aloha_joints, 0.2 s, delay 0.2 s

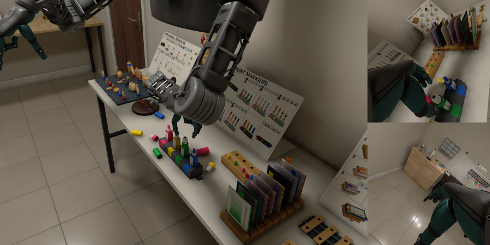R joints 45 36 -42 123 33 -101 52, 511 -141 1302, 0 0 -100, 100 0 0, 96, tips 15 -12 123, 23 106 124, 6 106 125, -10 40 66. L joints 40 10 -116 104 65 -96 -120, 69 51 955, 0 0 -100, 64 -77 0, 50, tips 15 -14 124, 24 -79 126, 6 -80 125, -10 -40 63. Torso joints 632. Base. Camera 683 706 1585, -57 -62 -54, -74 67 1
[0.701, 0.183, -2.019, 1.815, 1.132, -1.677, -2.087, 0.52, 0.015, -0.014, 0.124, 0.024, -0.079, 0.126, 0.006, -0.080, 0.125, -0.010, -0.040, 0.063, 0.788, 0.633, -0.740, 2.145, 0.567, -1.761, 0.914, 1.00, 0.015, -0.012, 0.123, 0.023, 0.106, 0.124, 0.006, 0.106, 0.125, -0.010, 0.040, 0.066, 0.632, 0.000, 0.000, 0.000]

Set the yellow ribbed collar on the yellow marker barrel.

[0.781, 0.225, -2.074, 2.006, 1.164, -1.719, -2.110, 0.52, 0.016, -0.014, 0.124, 0.023, -0.080, 0.125, 0.006, -0.079, 0.125, -0.010, -0.040, 0.065, 0.789, 0.632, -0.740, 2.146, 0.569, -1.764, 0.914, 1.00, 0.015, -0.012, 0.123, 0.023, 0.106, 0.124, 0.005, 0.106, 0.125, -0.010, 0.040, 0.066, 0.631, 0.000, 0.000, 0.000]
